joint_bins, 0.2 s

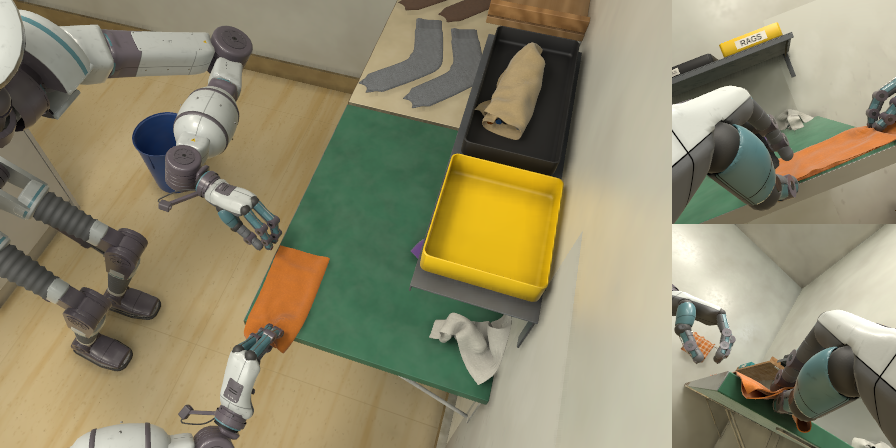R joints 89 52 -74 82 14 60 57, 765 -137 812, 18 94 -30, 5 30 95, 0, tips 19 46 154, 31 61 154, 5 62 155. L joints 87 52 -75 139 -13 -71 91, 670 56 841, 62 -27 -74, -76 0 -65, 20, tips 21 -38 153, 30 -78 155, 6 -78 154. Torso joints 284. Base. Camera 1062 -535 1918, -19 53 -83, 95 32 -1

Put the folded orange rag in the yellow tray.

132 130 126 132 126 123 133 0 128 128 128 128 128 128 128 128 128 128 128 128 128 128 128 128 43 128 128 128 128 128 128 128 128 128 128 128 128 128
